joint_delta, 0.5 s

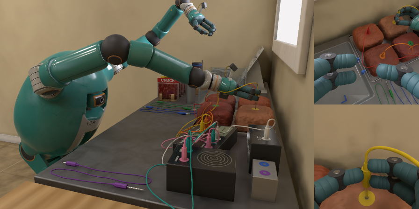R joints 141 37 -122 70 25 -29 -157, 827 -3 137, 93 27 -26, 29 -96 2, 4, tips 0 -12 130, 12 9 131, -12 10 131. L joints 146 91 -75 88 -72 76 -83, 598 289 349, 66 -35 -67, -47 -88 0, 22, tips 0 20 130, 12 -19 131, -12 -20 131. Torso joints 346. Base. Camera 803 -980 346, -34 91 -26, 94 34 -1

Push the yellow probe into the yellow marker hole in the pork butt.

R463493514491458491522496t500519485i500485489m500482488 L499498499497500499499499t500501500i500499500m500500499 B500500500
